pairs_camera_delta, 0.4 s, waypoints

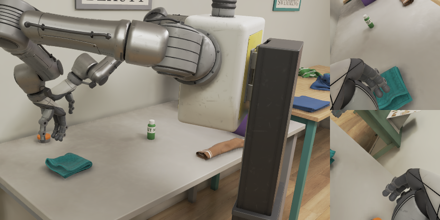R -434 15 1534, -18 83 53, -82 17 -55, 85, tips 10 1 134, 25 102 136, 7 102 135, -12 102 132. L -388 93 1279, -13 99 8, -50 0 -87, 51, tips 13 -17 134, 25 -85 135, 7 -85 136, -11 -85 131. Base. Camera 667, 7 -95 -31

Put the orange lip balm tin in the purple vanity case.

R: position x=-79 y=+52 z=+47 rotation rx=+4.5 ry=+8.0 rz=+8.6 grip=-1 thumb thumb_x=+0 thumb_y=+0 thumb_z=+0 index index_x=+0 index_y=+0 index_z=+0 middle middle_x=+0 middle_y=+0 middle_z=+0 ring ring_x=+0 ring_y=+0 ring_z=+0 | L: position x=+20 y=+17 z=+64 rotation rx=-1.8 ry=+3.9 rz=+2.5 thumb thumb_x=+0 thumb_y=+0 thumb_z=+0 index index_x=+0 index_y=+1 index_z=+0 middle middle_x=+0 middle_y=+1 middle_z=+0 ring ring_x=+0 ring_y=+0 ring_z=+0 | base forward=+0 left=+0 turn_left=+0.0
